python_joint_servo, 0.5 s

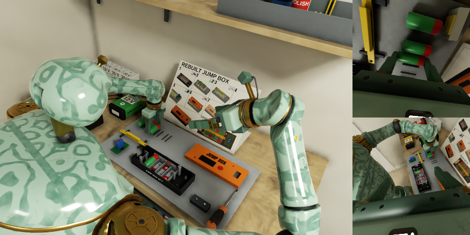R joints 85 50 -35 110 -85 100 -49, 417 -136 384, -5 84 -53, 100 0 -9, 110. L joints 88 40 -85 86 114 -105 -4, 553 233 41, 0 1 -100, 99 12 0, 64. Torso joints 284. Base. Camera -56 -440 804, 59 52 -61, 69 -72 5
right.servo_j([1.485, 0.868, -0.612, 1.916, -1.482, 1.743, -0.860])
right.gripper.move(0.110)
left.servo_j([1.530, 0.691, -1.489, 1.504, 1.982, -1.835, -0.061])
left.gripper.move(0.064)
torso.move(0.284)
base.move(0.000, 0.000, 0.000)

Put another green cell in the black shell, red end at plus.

left.servo_j([1.542, 0.568, -1.501, 1.436, 1.986, -1.844, -0.012])
left.gripper.move(0.055)
